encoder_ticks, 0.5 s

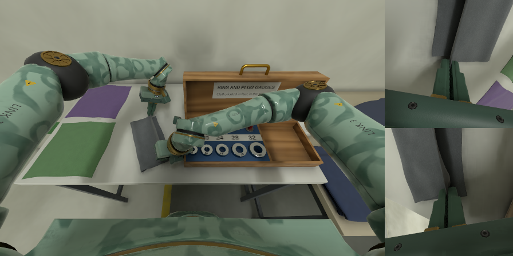R joints 87 11 -103 114 -137 64 73, 337 106 29, 6 48 -87, 36 -83 -43, 2. L joints 100 9 -123 54 -112 109 -150, 560 199 29, -22 38 -90, -35 83 43, 2. Torso joints 313. Base. Head 0 54. Camera 148 0 479, 58 0 -81, 0 -100 0
3038,2175,871,3349,490,2771,2884,2,3186,2155,649,2667,776,3289,342,2,313,0,0,2048,2049,2667

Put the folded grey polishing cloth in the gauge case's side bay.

3038,2183,871,3349,496,2766,2876,15,3181,2147,650,2655,776,3285,343,14,313,0,0,2048,2050,2667
